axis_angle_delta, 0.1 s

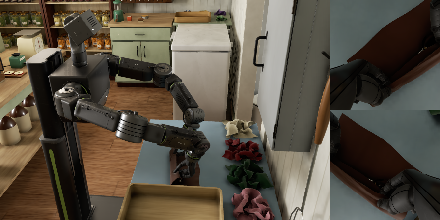R 484 -187 804, -83 6 -56, 56 8 -83, 0, tips 13 35 104, 20 45 105, 4 44 104, -9 36 47, -19 35 43. L 463 -43 801, -81 -20 -55, -55 -7 83, 0, tips 13 -38 102, 19 -48 105, 5 -46 104, -9 -36 47, -18 -35 43. Base. Camera 596 -1253 1675, -13 87 -47, 99 13 -3

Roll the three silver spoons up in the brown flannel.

right position: 0.3 0.0 -0.2; rotation: -0.65 -0.74 0.16 0.1; thumb: 0.1 0.9 -0.3; index: -0.1 -0.5 -0.2; middle: 0.0 -0.3 -0.1; ring: 0.0 0.0 0.0; little: 0.0 0.0 0.0
left position: 0.4 0.1 -0.2; rotation: 0.37 -0.62 0.70 0.1; thumb: 0.2 -1.4 -0.6; index: -0.2 1.0 -0.4; middle: -0.1 0.8 -0.4; ring: 0.0 0.0 0.0; little: 0.0 0.0 0.0
base: 0.0 0.0 0.0
